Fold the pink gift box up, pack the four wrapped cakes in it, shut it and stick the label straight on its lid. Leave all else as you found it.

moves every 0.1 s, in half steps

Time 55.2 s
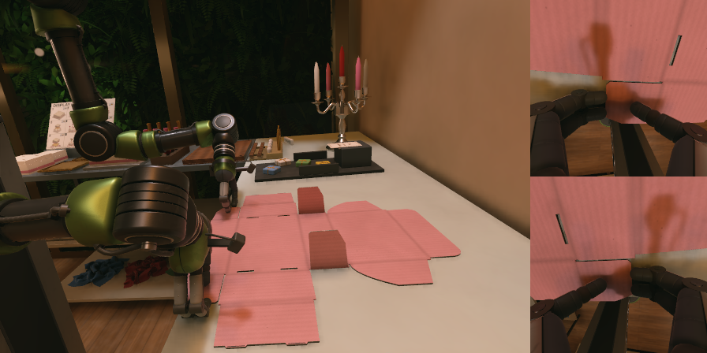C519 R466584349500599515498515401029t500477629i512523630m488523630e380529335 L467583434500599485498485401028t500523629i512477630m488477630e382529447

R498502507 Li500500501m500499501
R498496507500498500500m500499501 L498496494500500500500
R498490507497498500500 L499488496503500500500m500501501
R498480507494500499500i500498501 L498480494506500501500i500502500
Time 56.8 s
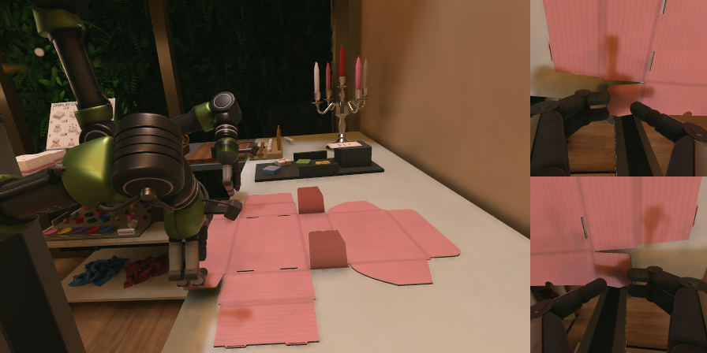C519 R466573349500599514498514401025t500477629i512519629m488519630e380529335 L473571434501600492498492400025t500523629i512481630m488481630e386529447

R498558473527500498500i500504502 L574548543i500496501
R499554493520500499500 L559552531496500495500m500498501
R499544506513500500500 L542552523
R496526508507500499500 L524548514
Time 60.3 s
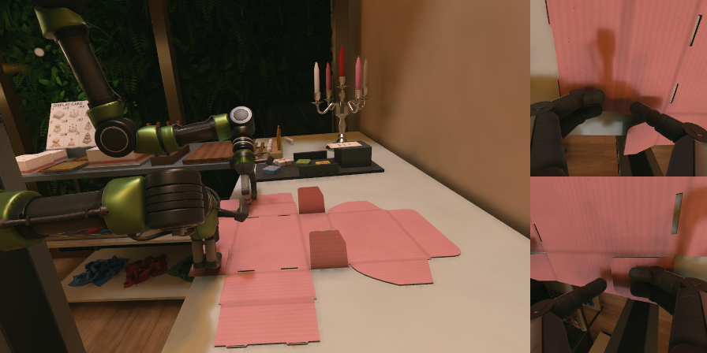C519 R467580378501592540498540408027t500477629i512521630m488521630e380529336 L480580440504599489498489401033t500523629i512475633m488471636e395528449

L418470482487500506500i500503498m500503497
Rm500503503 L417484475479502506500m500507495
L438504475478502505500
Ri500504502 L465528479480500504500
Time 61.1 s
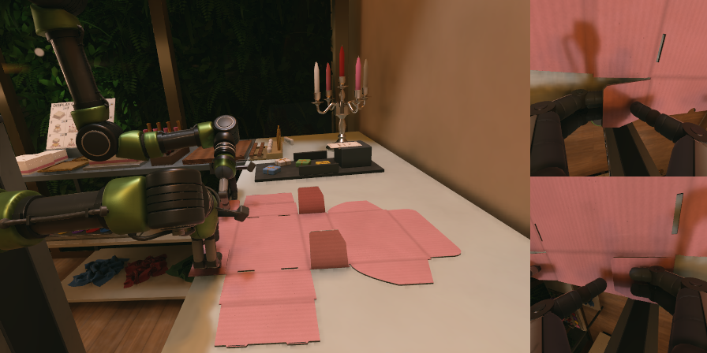C519 R467580378501592540498540408028t500477629i512521630m488522630e380529336 L467581431500596473498473404028t500523629i512478631m488477631e383529447

L498448473474500500500
Rm500503503 L498442463
Ri500505503 L498448447490500500500
L498462434
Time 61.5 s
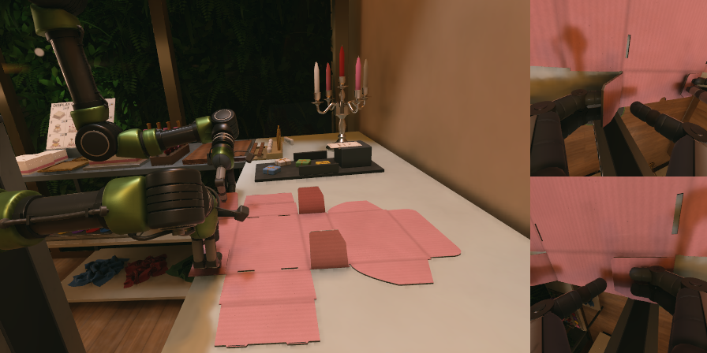C519 R467580378501592540498540408028t500477629i512522630m488522630e380529336 L467572425500593463498463407028t500523629i512477631m488477631e383529447

Ri500506503 L497478430
Rm500504503 L497494430
L496510436
L497520446
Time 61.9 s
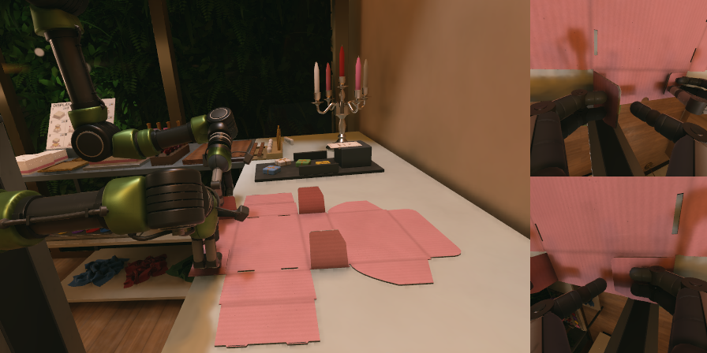C519 R467580378501592540498540408028t500477629i512522630m488522630e380529336 L467571413499593463498463407028t500523629i512478631m488478631e381529446

Rm500504504 L499526454
L498528463497500500500
L499528470494500499500
Ri500506503 L498528478
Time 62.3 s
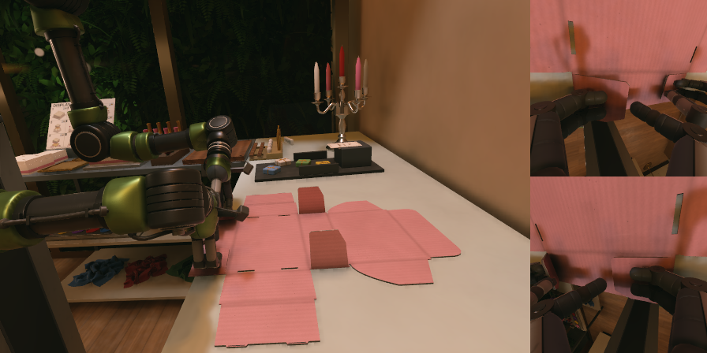C519 R467580378501592540498540408028t500477629i512522631m488522631e380529336 L466576407499592461498461408028t500523629i512478630m488478630e381529446

L500526484494500499500
Ri500507503 L498522488
R497500497500500500500 L499516493
R497482490 L499510496
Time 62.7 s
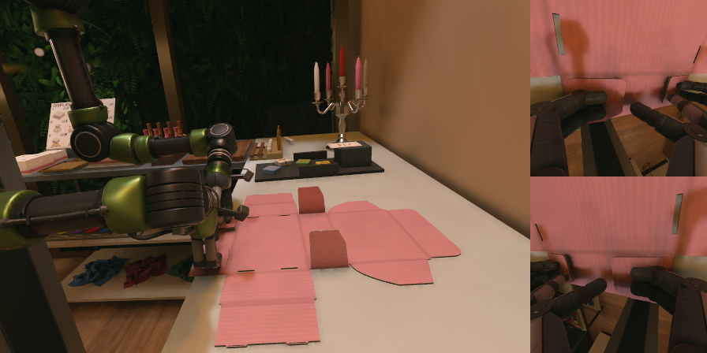C519 R467580378501592540498540408029t500477629i512523631m488522632e380529336 L466580405499591460498460409028t500523629i512478630m488478630e381529446

R498464476497500500500 L500496503
R499450457496500498500i500503501m500503501 L500478510503500500500
R497444443493500498500i500497498m500501499 L499462524504500499500m500500501
R494446433489500493500i500495497m500499498 L497450541507500499500
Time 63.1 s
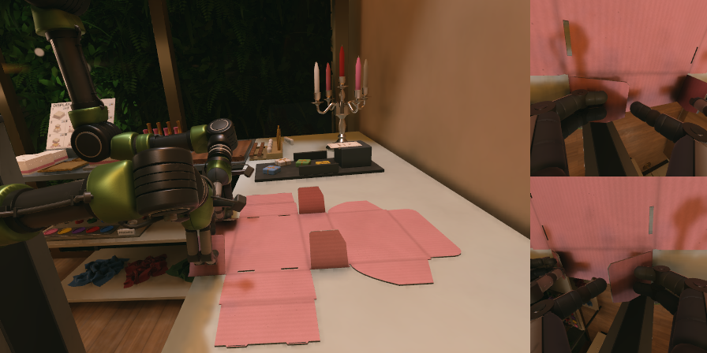C519 R467572371502593537499537407032t500477629i512526632m488525633e379529336 L467576407500592461498461408028t500523629i512478630m488478631e381529446

R494446430485500489500i500495498m500497497 L497448557507500496500
R493446428480502485500 L498448567509500492500
R503454415475502485500 L499448571514500489500
R520474388471502490500 L499446571520500484500
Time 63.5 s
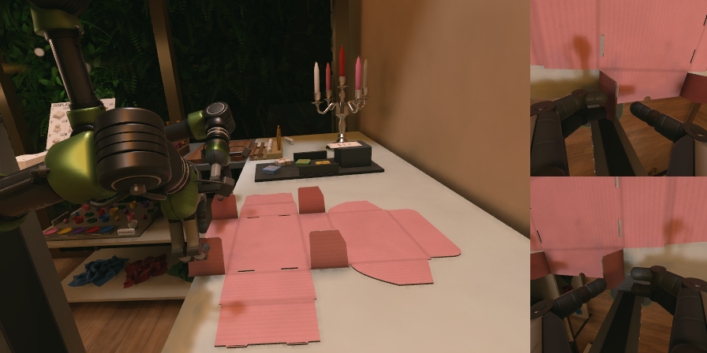C519 R467564358510596526501526404029t500477629i512523631m488523631e377529336 L467567418504594467497467406028t500523629i512478630m488478631e380529446

R545496357472502494500 L507454585524498485500
R569514329473502499500 L522474612528498490500
R580526339478502502500 L547496642527498496500
R577536380487502506500 L573514668527498498500
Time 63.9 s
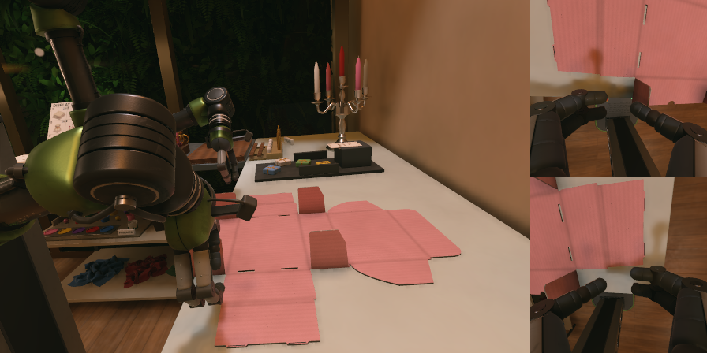C519 R478566331511599513500513401029t500477629i512523631m488523631e388528332 L472563438510598481496481402028t500523629i512478630m488478631e382529447

R569546430494500508500 L588526658521498501500
R566556467499500511500 L588536617514498501500
R558560486503500513500 L580546569507500505500
R550558495507500512500 L571556533500500510500
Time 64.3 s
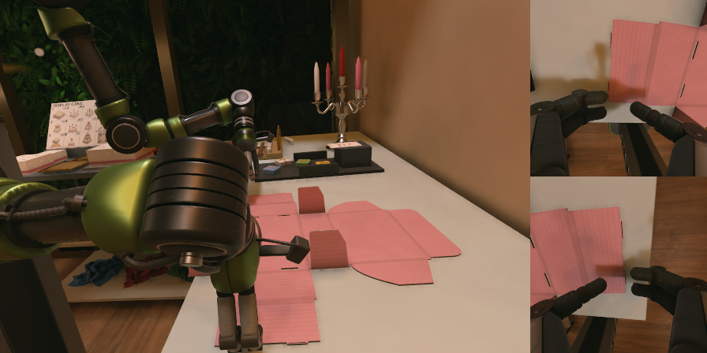C519 R489576325503599513499513401029t500477629i512523631m488523631e403525327 L486570457508599488497488401028t500523629i512478630m488478631e399527453

R534546498508500509500 L561560512496500514500
R520526499 L548558502494500515500
L533544499495500512500
R501500502500500500500 L516526500497500505500
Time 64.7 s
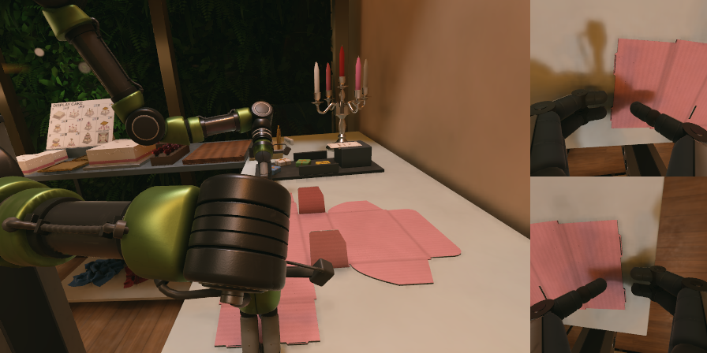C519 R493580325500599516498516401029t500477629i512523631m488523631e410522325 L494579458500599485498485401028t500523629i512478630m488478631e411523457

hold
hold
hold
hold
hold
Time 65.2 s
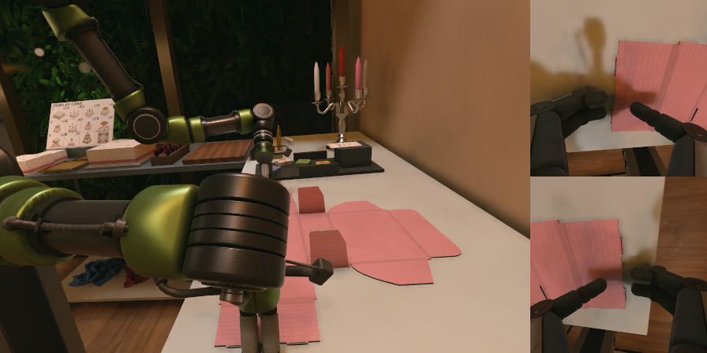C519 R492580325500599516498516401029t500477629i512523631m488523631e410522325 L494580458500599484498484401028t500523629i512478630m488478631e412522457

hold
R498508501 L499506498
R498516504 L500514497
R498522507 L501520494
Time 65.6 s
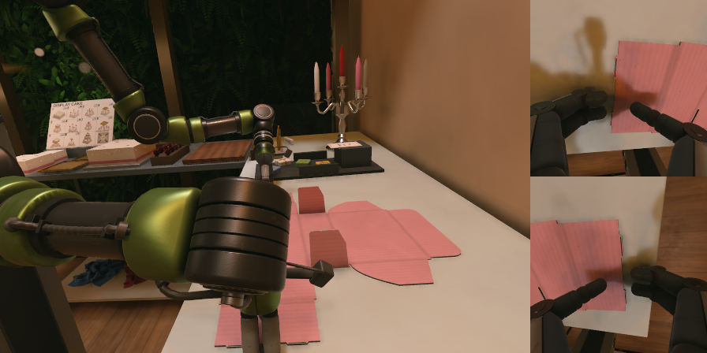C519 R493581325500599516498516401029t500477629i512523631m488523631e410522325 L494581457500599484498484401028t500523629i512478630m488478631e413522457

R500520510 L499520493
R500512513 L500514490
R500506516 L500506487
R498504517 L499504483
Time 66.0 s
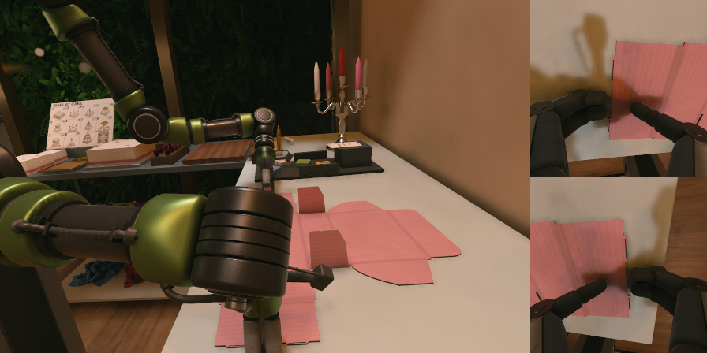C519 R493583327500599516498516401028t500477629i512522630m488522630e410522325 L495583456500599485498485401028t500523629i512478630m488478631e413522457

R497504515 L498504481m500499500
R497504513
Rm500500501 L496502493
R497498505500500500500 L496494495500500500500
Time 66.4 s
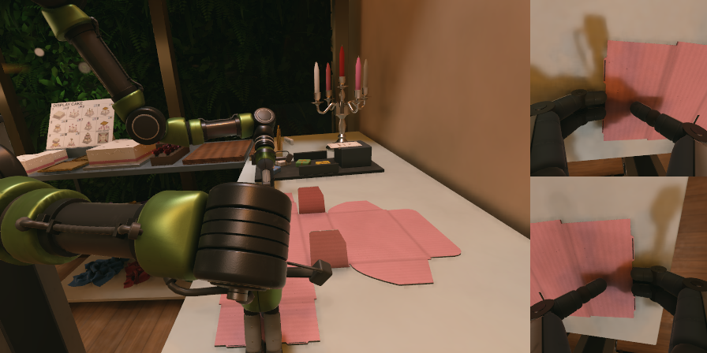C519 R493583329500599515498515401029t500477629i512523630m488523630e410522326 L495583454500599485498485401028t500523629i512477630m488477630e413522456

R497490505497500500500m500499501 L497488497503500500500
R497480505493500501500 L496478495506500501500
R498472507490500500500i500498500m500498500 L498472494510500500500m500501500
R498464510487500500500 L497466490513500500500
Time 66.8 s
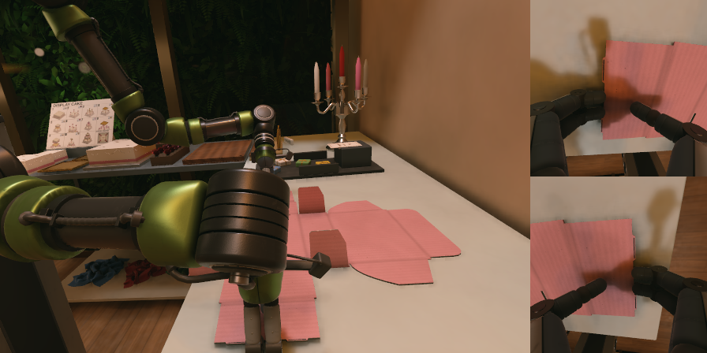C519 R493581329500599512498512401030t500477629i512524632m488524632e409523327 L495581454500599488498488401030t500523629i512476631m488476631e412523455

R497462515486500501500i500497499m500497499 L496462485516500500500i500502500m500502500
R497460521483500501500m500496499 L497460477517500499500i500503499
R499460527482500500500i500496498m500495498 L497460471518500500500i500504499m500504499
R498462533482500500500i500495498 L496462464518500500500i500505498m500505498
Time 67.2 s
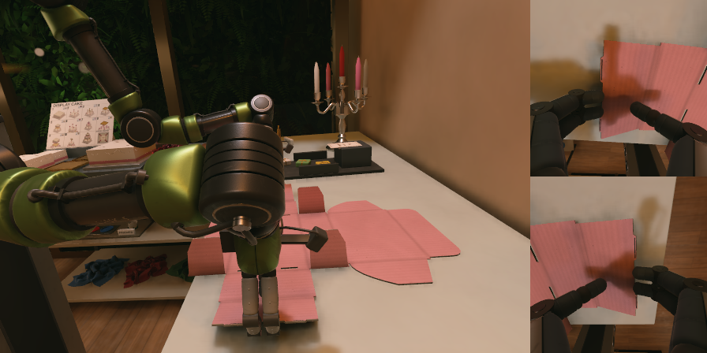C519 R493575331500600502498502400031t500477629i512525632m488525632e408523329 L495575452500600498499498400032t500523629i512474632m488474632e410523453

R499466540480500501500i500494497m500494497 L497466461518502500500i500507498m500507498
R498470545480500501500m500493497 L496470457520502499500i500507497
R498476548482500500500i500493498 L495476453520500499500i500508497m500508497
R500482547486500501500m500493498 L496484451516500500500
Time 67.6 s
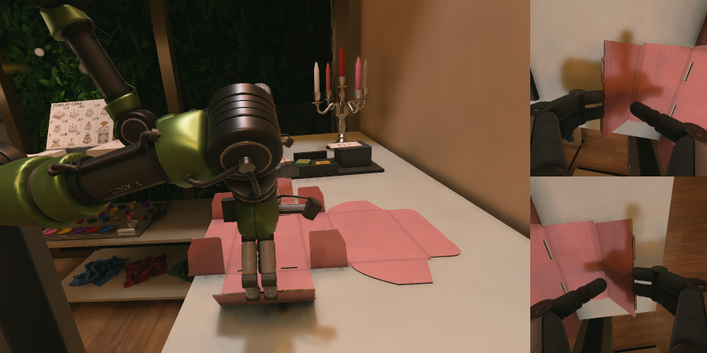C519 R493569337500600490498490400030t500477629i512524630m488524630e407524333 L495569446501600510498510400030t500523629i512476631m488476631e410524449

R499488540493500501500 L495488460i500507498m500507498
R498482510511500501500m500494499 L497482490488500502500
R497478474530498499500 L497476525470500501500m500504500
R496488436548500499500i500499500m500499500 L501488564452500501500i500500501m500500501
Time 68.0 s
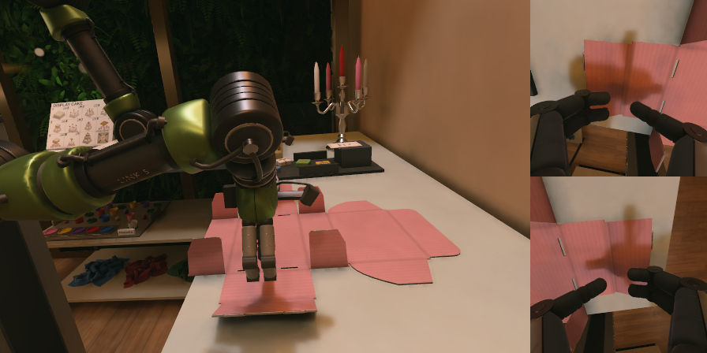C519 R493566340499600493498493400024t500477629i512519629m488518629e408524333 L494566443500600507498507400024t500523629i512482629m488482629e410524449

R497508414556500498500i500503501m500503501 L500510585443500500500i500497502m500497502
R495538421556500498500i500504501m500504502 L498540579444500502500i500496502m500496502
R496560444547500498500 L497560557453500500500
R497576468534500498500m500502501 L498574530466500499500i500498500m500498500
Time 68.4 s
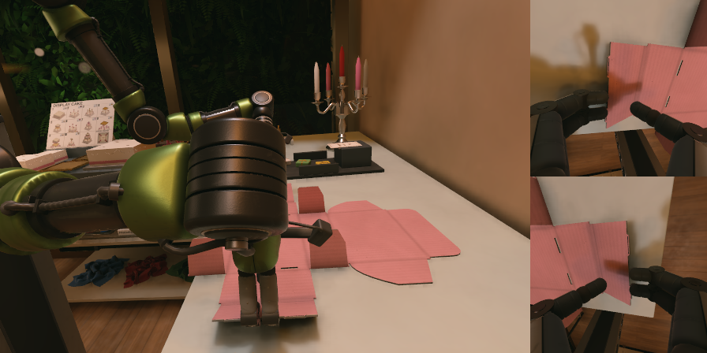C519 R493571328500597524498524403027t500477629i512521630m488521630e410522324 L495571455499597476498476403027t500523629i512479631m488479631e413522458

R498580491523500499500 L499580508477500501500
R498560520m500501500 L498560478487500500500
R498534545 L496532454
R498510561502500499500 L496510439
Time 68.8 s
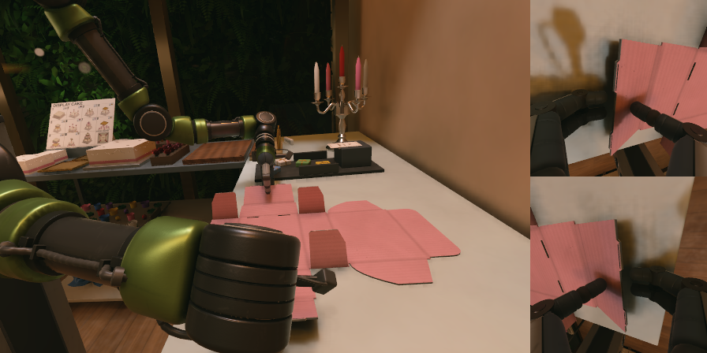C519 R493582330500594534498534406028t500477629i512522630m488522631e412521323 L495581453499594466498466406028t500523629i512478630m488478630e415521459

R498498564 L496498439
R498488554499500498500 L495488447500500497500
R500480541496500495500 L497478458502500496500
R498466530494500492500 L497464468504500492500
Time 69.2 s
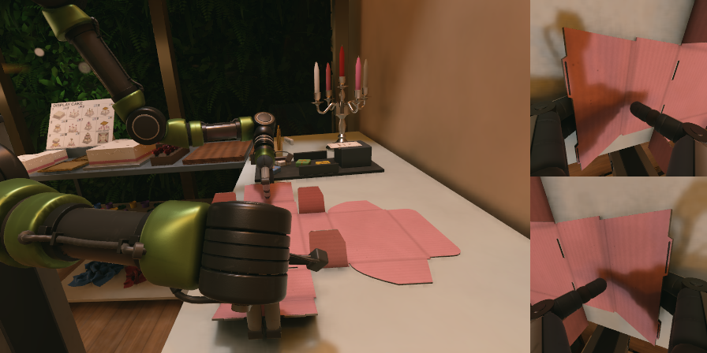C519 R493580339501594533499533406028t500477629i512522630m488522631e409523327 L495580444500594466498466406028t500523629i512478630m488478630e412522456

R497452525493500488500 L497452474507500489500
R497438528491502486500 L494438471509498485500
R498430538490502485500i500499500 L495430463511498485500
R498428551488502489500 L495430450511498488500
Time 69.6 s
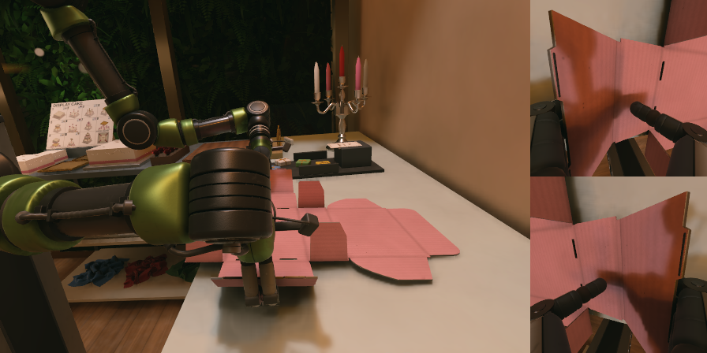C519 R493572344508596528500528404029t500477629i512524631m488523631e404525330 L494571439507595471496471404029t500523629i512476631m488478630e407525453

R499432565488500495500i500498500 L496434436513500494500
R501444577486500499500 L496444423513500497500
R500456585487500500500i500497500 L497456414513500500500i500503500
R500470588490502500500 L497470412510498500500
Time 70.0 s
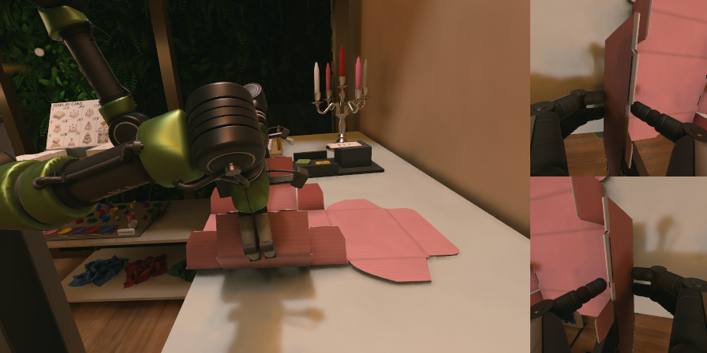C519 R494562356510597521501521402029t500477629i512523631m488523631e403525334 L494561427510597479496479402029t500523629i512477631m488477631e405525448

R500480588492502499500m500498499 L496480413508498501500
R499492581494500499500 L495492419507498499500
R499502571494500499500 L496502429i500501499m500502500
R500504547i500500499 L498504453
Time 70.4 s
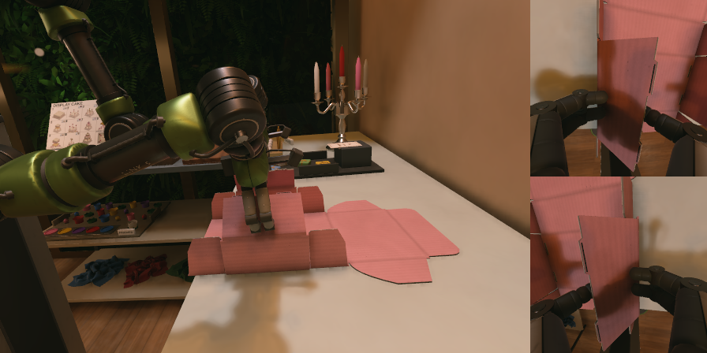C519 R494560369511598516500516401028t500477629i512521631m488523630e403525337 L494559414510598484497484401028t500523629i512479631m488477631e405525445

Rm500498500 L498504476502500499500i500499500
Ri500501500
R498500501
hold
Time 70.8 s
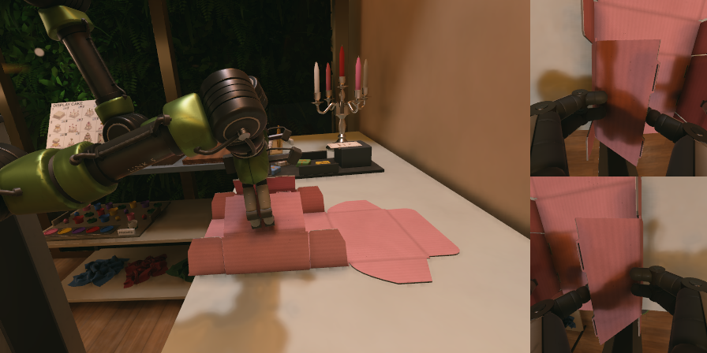C519 R494560372511598515500515401028t500476629i512522631m488522630e403525338 L494560411510598485497485401028t500523630i512478631m488477631e404525444

hold
R497496474503500500500 L499496527497500500500
R497494443506500501500 L500494557494500499500m500502499
R496502410508500501500 L500500591490502500500
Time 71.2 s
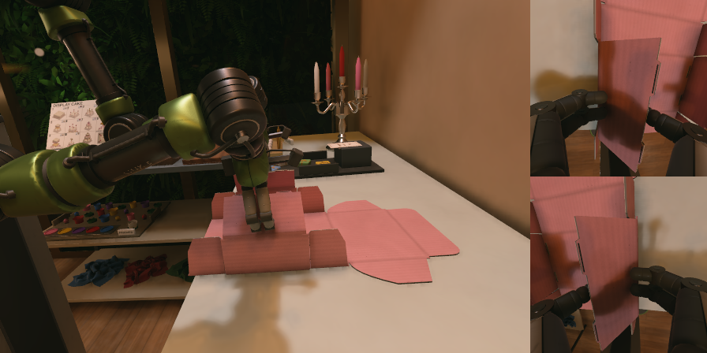C519 R494560367510598517500517402028t500476629i512522631m488521630e403525337 L494559416510598483497483402027t500523630i512478631m488479630e404525445

R495514393510500500500 L501514608490502500500
R495532393513498500500 L501530608487502500500
R488540406513498500500m500500501 L500534598489500499500t500502500i500498500m500498501
R464528437510498500500m500501500 L498500577497500487500m500497501
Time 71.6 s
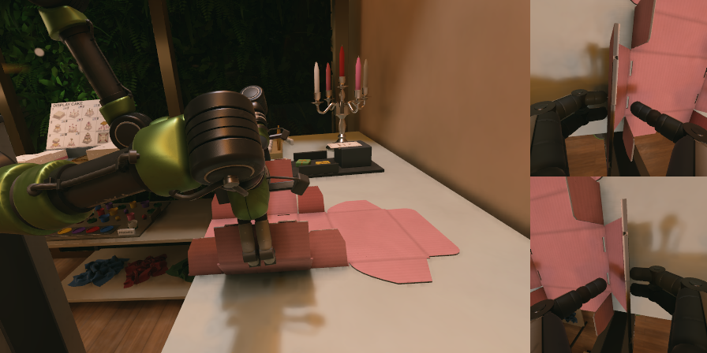C519 R493565350510596524501524403028t500476629i512522631m488521631e402525332 L495564433510596476496476403029t500524630i512477631m488478630e405525450

R434510466m500501500 L498456554508498478500t500504500i500496500m500495501
R401494493 L494422521515498475500t500505500i500495500m500494500
R377486508500500500500 L492410491520496481500t500503500i500497500m500496500
R355482528504500502500 L491418445521496488500t500509503i500491503m500491503
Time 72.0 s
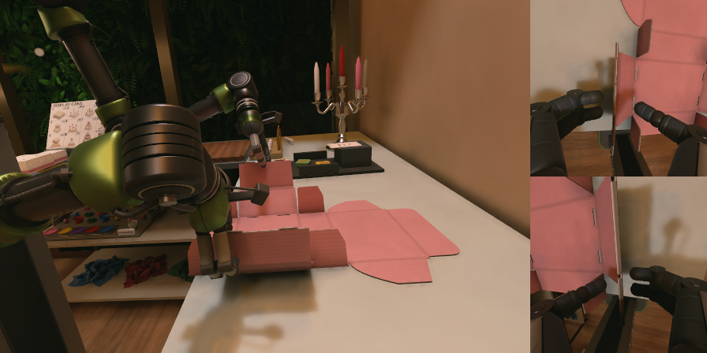C519 R477564349511596526501526403028t500476629i512522631m488522631e390528333 L494552437523596484495485401038t500528630i512473631m488473631e401526450

R344482550507500505500 L496432407522494495500t500503500i500496500m500496500
R357484568508500506500 L506462378521496501500t500511509i500489509m500489509
R381492579508498506500 L517490367521494506500t500506506i500494506m500493506
R418514586 L525520360519496508500t500509511i500490511m500490511
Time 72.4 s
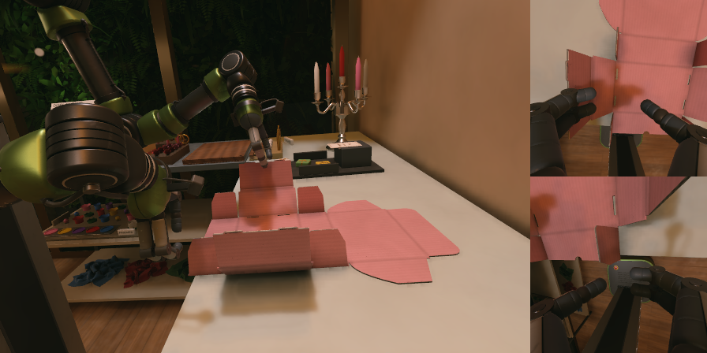C519 R454562360508595530501530404028t500476629i512522631m488522631e367529337 L496547417522597497498498400059t500538637i512462638m488462638e403526445

R446540586 L528542358516496507500t500506507i500495507m500495507
R469556569 L526558365512498505500i500496505m500496505
R482562548 L522570376t500502502
R493558526 L515586389503500503500
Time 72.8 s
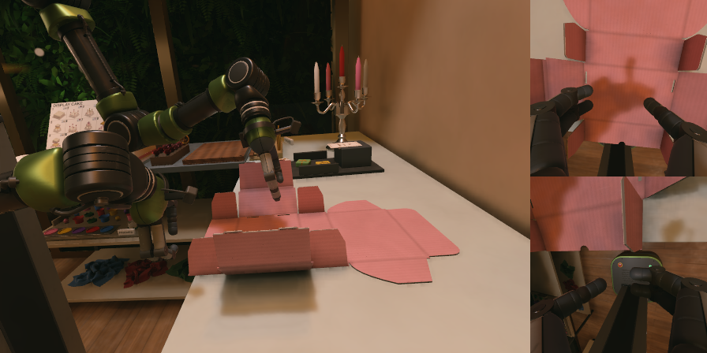C519 R449571371507595530501530405028t500476629i512522631m488522631e359528335 L501556395519598505499505400070t500544643i512457645m488457645e410523436

R499550514 L510598401
R501534507 L505598418498500501500
L502588436
R498506501 L501558463497500500500
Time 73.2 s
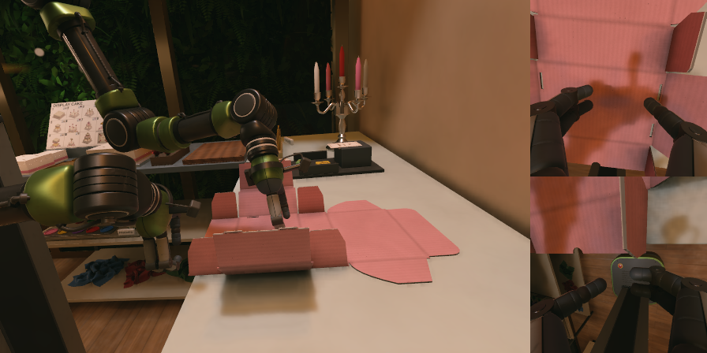C519 R449577372507595531501531405028t500476629i512522631m488522631e359528335 L502572381517598505499505400070t500544644i512457645m488457645e413521431

L499530483
hold
hold
hold
hold
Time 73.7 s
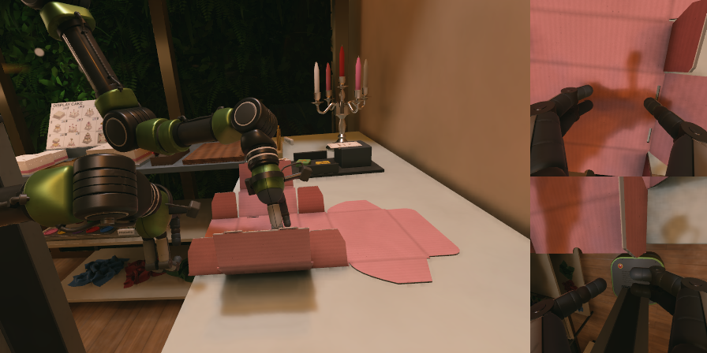C519 R449577372507595531501531405028t500476629i512522631m488522631e359528335 L502574380518598504499504400070t500544644i512457645m488457645e413521430

R500498503 L498512504
R501498504 L498526504
L497536505
R502500506 L497538505
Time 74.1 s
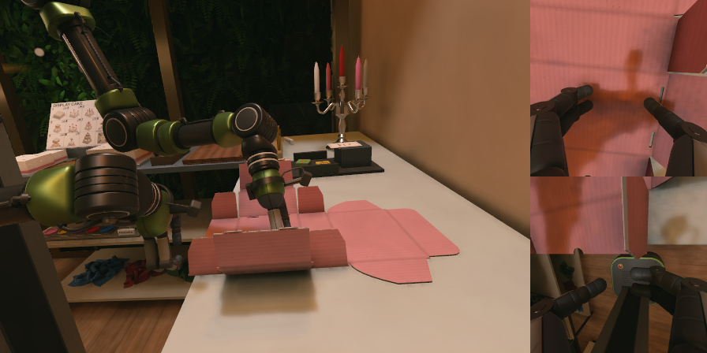C519 R449577372507595531501531405028t500476629i512522631m488522631e359528335 L502578380517598504499504400070t500544644i512457645m488457645e413521431

R508498504 L498526504
R515496503
R524490501
R528484500
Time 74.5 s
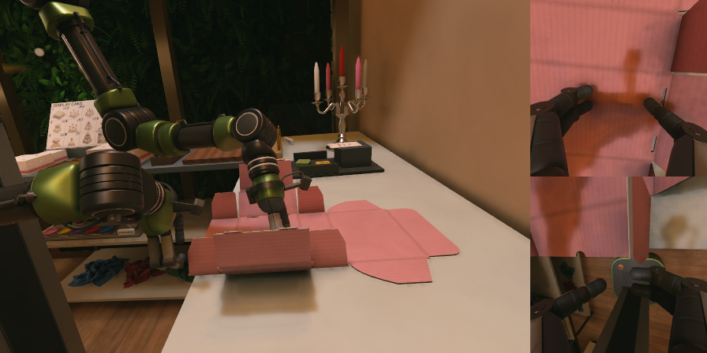C519 R451576373507595531501531405028t500476629i512522631m488522631e361528335 L502579381518598503499503400069t500544643i512457645m488457644e413521431

R530470499 Lt500500501
R531462500 Lm500501501
R538456500
R547456500
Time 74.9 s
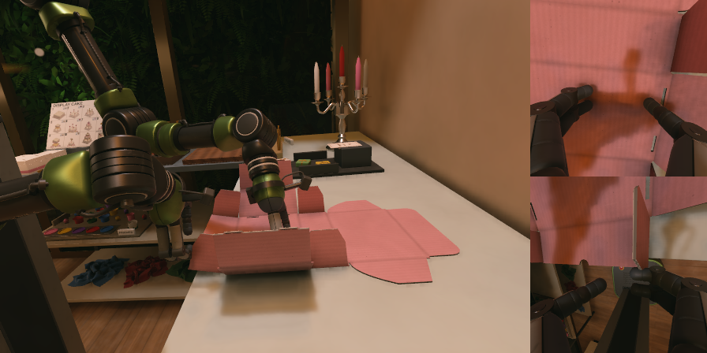C519 R456571373507595531501531405028t500476629i512522631m488522631e366529335 L502579380518598503499503400069t500544643i512457645m488457645e413521431

R558460499 Lt500501501
R566466498 Lt500501502
R567476497
R566486495i500501500
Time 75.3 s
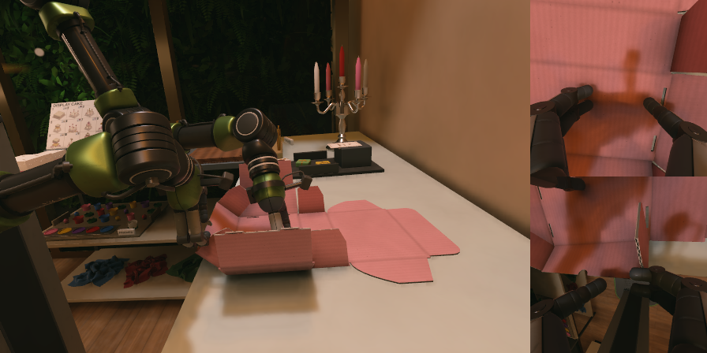C519 R465565372507595531500531405028t500476629i512521630m488522631e376529336 L502579380518598502499503400069t500544644i512457645m488457645e413521431

R559494496
R550498495i500502501
R532490497
R512478498i500503502 Lt500501500
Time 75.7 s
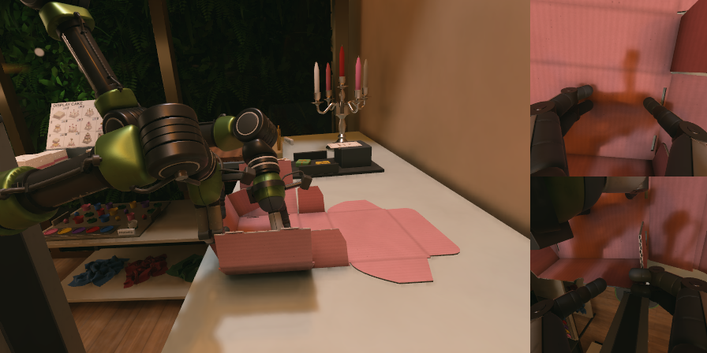C519 R474564372507595530501530405028t500476629i512521629m488522631e385529336 L502579381518598502499502400069t500544644i512457645m488457645e413521431

R496466501
R487460503497500497500t500497500i500507502m500504500 L495512504
R492470509485504484500i500507502 L498490510
R500484516469508469500t500496500i500506501m500504500 L500464516
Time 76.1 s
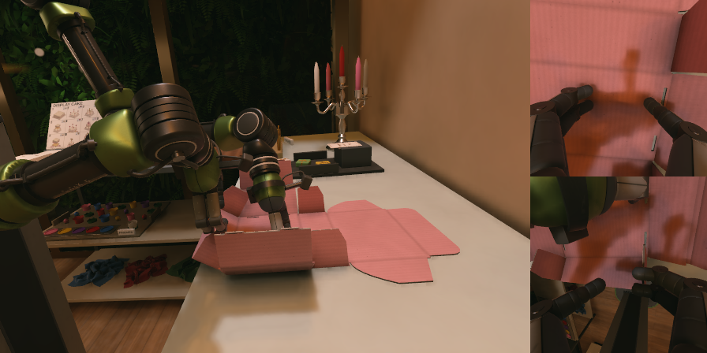C519 R473558372510595528501528404034t500474629i512526631m488524631e384529336 L502579381518598503499503400070t500545644i512457645m488458645e413521431

R509494524452514451500t500493500i500506499m500507500 L506436526502500499500
R513498531443516440500t500496500i500502499m500504500 L519416536496502495500t500496495i500504494m500504494
R519498536451514447500t500490507i500508506m500510507 L547414557482506484500t500495500i500503500m500503500
R526502544465508461500t500496501i500503501m500504501 L582420575466512474500t500487498i500509499m500508499
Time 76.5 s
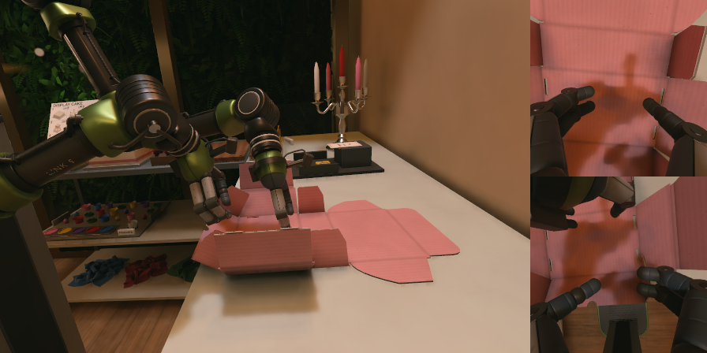C519 R476558376538592499497500400046t500468631i512531632m488531632e374529335 L505568386520598500498501400064t500542642i512460642m488461642e414521433

R535514562482504478500t500490511i500510511m500511511 L615432592452514464500t500496493i500504493m500503493
R539530579t500495506i500505505m500505505 L631446600450516461500t500495487i500507487m500507487
R535542587t500492511i500510511m500511511 L621470594461512468500t500495488i500507489m500507488
R525548581t500492506m500506506 L600492584476506481500t500491493i500509494m500509494
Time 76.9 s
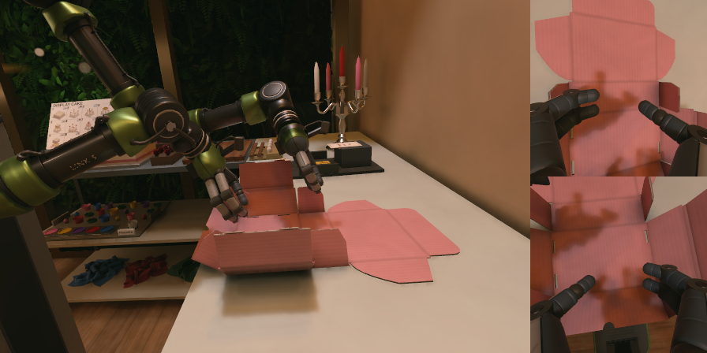C519 R483562387546588491495492400065t500459641i512541641m488541641e380529337 L526558401538588473487476404047t500533632i512469632m488469633e421519442

R513552560t500493505i500506505m500506505 L576524570490502490500t500496499i500502499m500502499
R504554536 L555548558t500493497i500505498m500505498
R500554518t500499501 L535564539t500497500i500503500m500504500
R498548510 L519568520t500494497i500504498m500505498
